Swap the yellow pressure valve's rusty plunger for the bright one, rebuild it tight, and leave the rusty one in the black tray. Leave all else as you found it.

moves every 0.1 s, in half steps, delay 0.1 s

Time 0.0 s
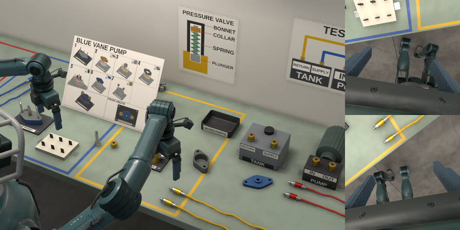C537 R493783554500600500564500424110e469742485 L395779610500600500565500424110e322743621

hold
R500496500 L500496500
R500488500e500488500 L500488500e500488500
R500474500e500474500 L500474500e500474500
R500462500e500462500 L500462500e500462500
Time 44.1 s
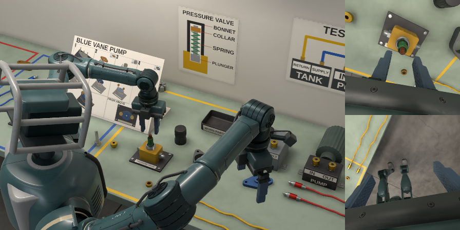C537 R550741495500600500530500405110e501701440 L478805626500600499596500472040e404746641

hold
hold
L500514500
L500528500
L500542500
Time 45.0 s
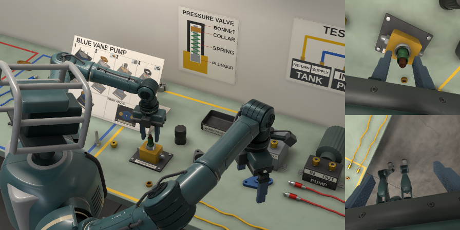C537 R550741495500600500530500405110e501701440 L478817626500600500596500472040e406747641

L500504500e503502500
hold
L500500500500500500460
hold
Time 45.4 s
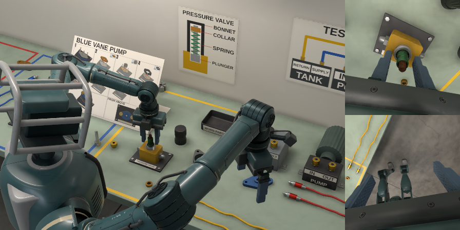C537 R550741495500600500530500405110e501701441 L478817626500600500596500472040e406747641

hold
hold
hold
hold
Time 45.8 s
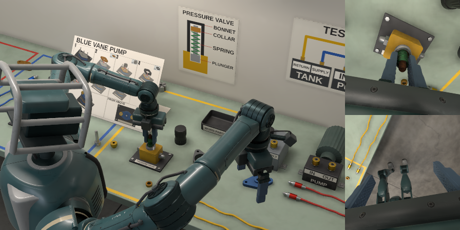C537 R550741495500600500530500405110e501701441 L479817626500600500596500472019e406747641

L500496500
L500478500
L500454500
L500432500
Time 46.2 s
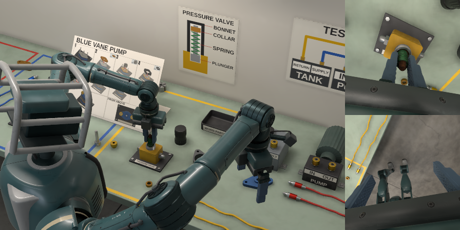C537 R550741495500600500530500405110e501701441 L478814626500600500596500472019e405746641

L505420497
L531438476
L556470456
L572500443
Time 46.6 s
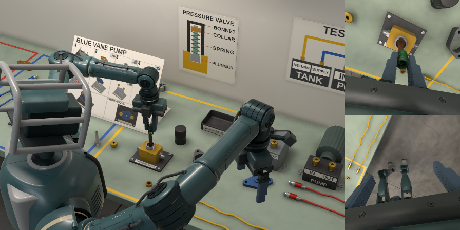C537 R550741495500600500530500405110e501701441 L482800623500600500596500472019e411742640

L576522438e593472487
L574540440e594486482
L566554446e585500480
L550572459e571516481
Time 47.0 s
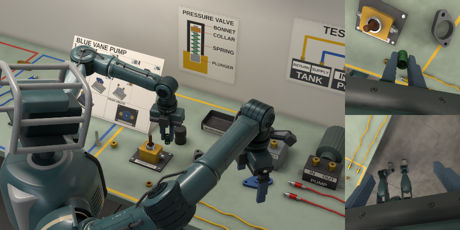C537 R550741495500600500530500405110e501701440 L498806610499600500596501472019e431739637

L536586470e555524484
L519594484e537532490
L507590495e524532494
L500574500
